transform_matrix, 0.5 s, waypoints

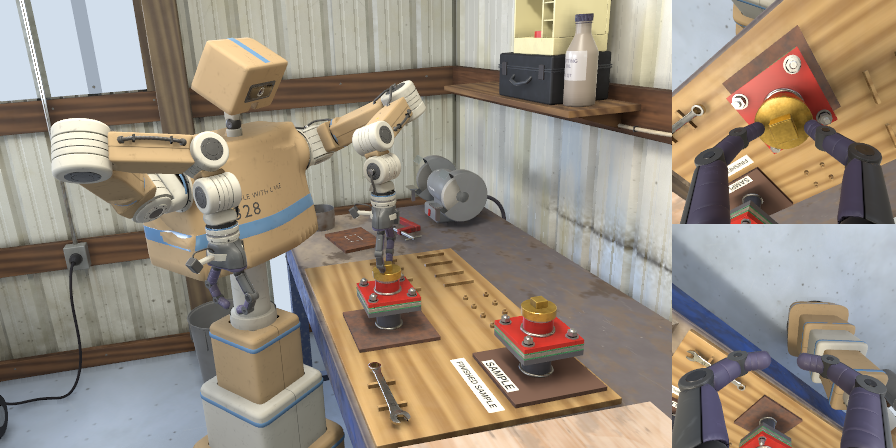R 301 -304 242, 0 1 -100, -100 0 0, 24, tips 0 -21 130, 0 20 130. L 348 141 192, -1 0 -100, -31 95 0, 42, tips 0 30 146, 0 -29 147. Base. Camera 1109 -952 740, -61 73 -32, 78 62 -7
right matrix: -0.003 -1.000 0.000 0.301 -1.000 0.003 0.006 -0.304 -0.006 0.000 -1.000 0.242; gripper: 0.024; thumb: 0.000 -0.021 0.130; index: 0.000 0.020 0.130
left matrix: -0.952 -0.307 -0.007 0.348 -0.307 0.952 -0.001 0.141 0.007 0.001 -1.000 0.192; gripper: 0.042; thumb: 0.000 0.030 0.146; index: 0.000 -0.029 0.147
base: 0.000 0.000 0.000

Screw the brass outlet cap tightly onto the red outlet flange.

right matrix: -0.003 -1.000 0.001 0.301 -1.000 0.003 0.007 -0.304 -0.007 -0.001 -1.000 0.242; gripper: 0.025
left matrix: -0.806 -0.592 -0.003 0.348 -0.592 0.806 -0.009 0.140 0.008 -0.005 -1.000 0.192; gripper: 0.043; thumb: 0.000 0.030 0.145
